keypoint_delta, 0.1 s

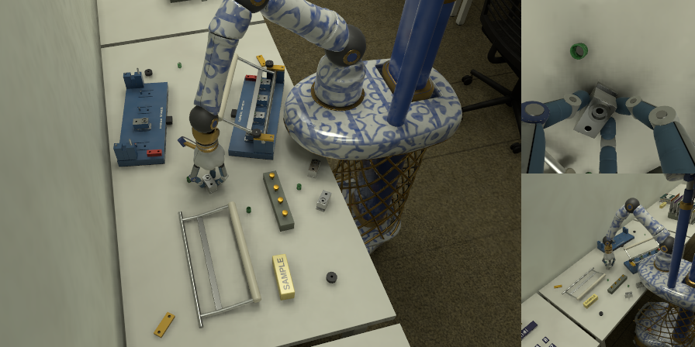R -145 1135 880, 0 100 0, 86 0 50, 26, tips 0 -32 148, 13 8 147, -14 8 147. Base. Camera 1158, 0 78 62, 100 0 0

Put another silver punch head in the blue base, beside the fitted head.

R500500500514500508487500492t500516498i500500500m500500500 B500500500
